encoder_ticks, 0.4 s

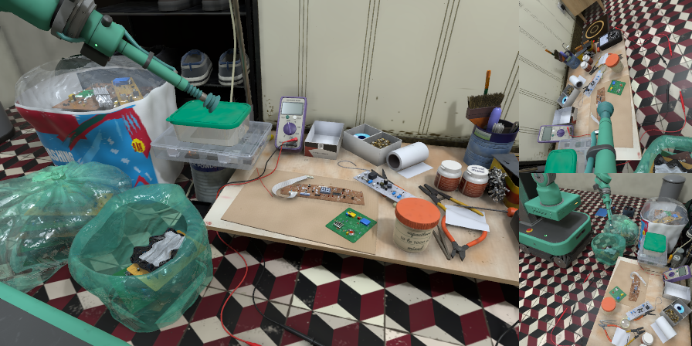R joints -12 1 44 106 -101 50 -18, 585 -98 414, 46 -59 -66, -88 -22 -43, 40. Torso joints 73. Camera 142 -387 621, 75 37 -55, 41 -91 -5
1907,2065,2553,3251,899,2616,1845,40,73

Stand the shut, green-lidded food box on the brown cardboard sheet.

1933,2210,2396,3159,1215,2495,1590,40,73
